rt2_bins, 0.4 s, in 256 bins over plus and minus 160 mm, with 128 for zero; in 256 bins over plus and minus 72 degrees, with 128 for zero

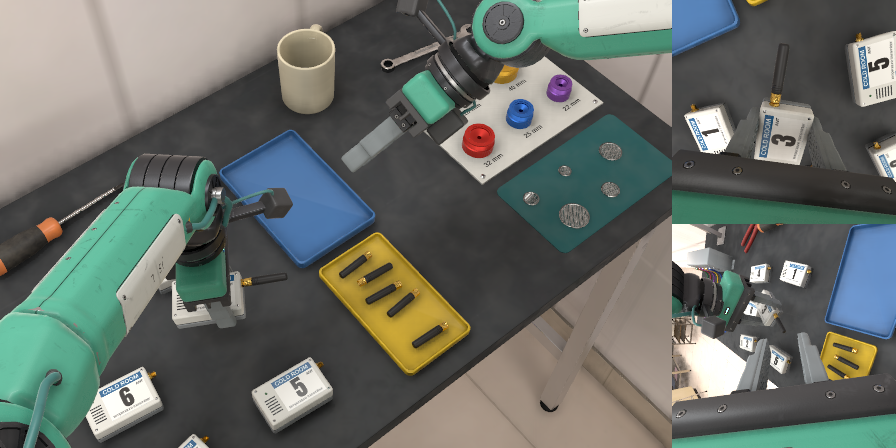R 602 -269 1054, 32 70 -64, 31 -72 -62, 30. L 637 -86 925, -7 -11 -99, -79 61 -1, 49. Camera 193 161 1788, 41 -39 -83, -69 -72 0

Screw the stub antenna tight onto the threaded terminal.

0 128 128 128 128 128 128 184 130 142 100 137 122 124 172
